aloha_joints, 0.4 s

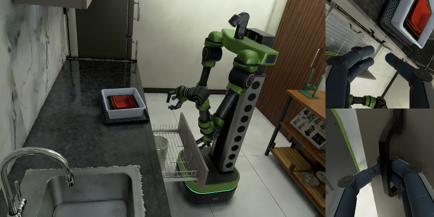R joints -91 -14 90 -5 -76 97, 183 36 486, 71 -5 -71, 70 -6 71, 0, tips 0 1 141, 12 4 145, -12 3 147. L joints 28 26 129 80 -100 152, 522 243 1025, 35 -49 -80, 40 -69 60, 18, tips 0 18 145, 12 -18 147, -12 -17 147. Torso joints 446. Base. Camera 938 1426 1709, -26 -83 -50, -96 24 11
[0.493, 0.455, 2.246, 1.400, -1.742, 2.646, 0.15, 0.000, 0.018, 0.145, 0.012, -0.018, 0.147, -0.012, -0.017, 0.147, -1.592, -0.253, 1.570, -0.091, -1.324, 1.692, 0.00, 0.000, 0.001, 0.141, 0.012, 0.004, 0.145, -0.012, 0.003, 0.147, 0.446, 0.000, 0.000, 0.000]

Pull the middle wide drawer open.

[0.341, 0.600, 1.776, 1.298, -1.648, 2.333, 0.14, 0.000, 0.018, 0.145, 0.012, -0.018, 0.147, -0.012, -0.017, 0.147, -1.614, -0.254, 1.585, -0.091, -1.340, 1.713, 0.00, 0.000, -0.001, 0.141, 0.012, 0.004, 0.145, -0.012, 0.004, 0.146, 0.446, 0.000, 0.000, 0.000]
